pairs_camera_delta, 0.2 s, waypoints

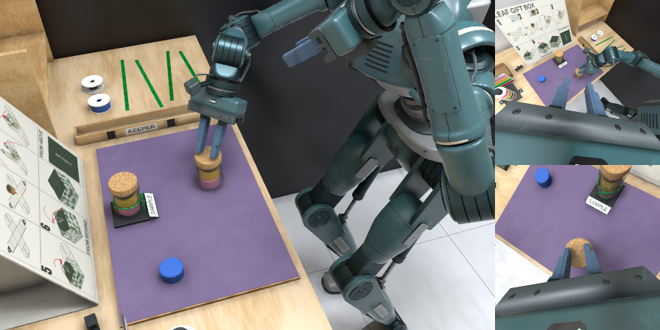R -84 -33 1131, -23 93 28, -87 -33 37, 25. L 77 -168 797, -61 23 76, 54 -58 61, 30. Base. Camera 1714, -3 -73 -68

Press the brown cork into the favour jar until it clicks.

R: position x=+0 y=+9 z=+8 rotation rx=+0.0 ry=+0.1 rz=-0.1 | L: position x=+0 y=+0 z=+0 | base forward=+0 left=+0 turn_left=+0.0
